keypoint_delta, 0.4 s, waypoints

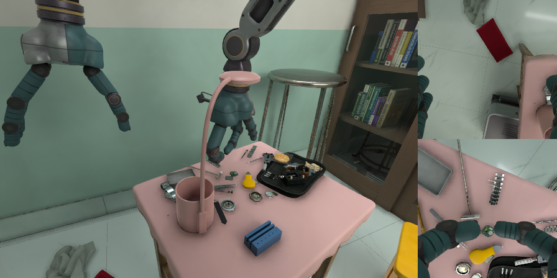R 53 383 615, -9 99 6, 55 0 84, 21, tips 0 -26 208, 37 164 206, 0 23 210, -37 164 206. L -338 224 499, -13 99 -7, 85 14 50, 202, tips 0 119 232, 37 -117 235, 0 -117 234, -37 -117 235. Camera 444, 0 46 89, 100 -1 0

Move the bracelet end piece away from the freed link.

R460511538523503499529500483t500500500i500500500m500500500r500500500 L500500500499500500499499500t500500500i500500500r500501500
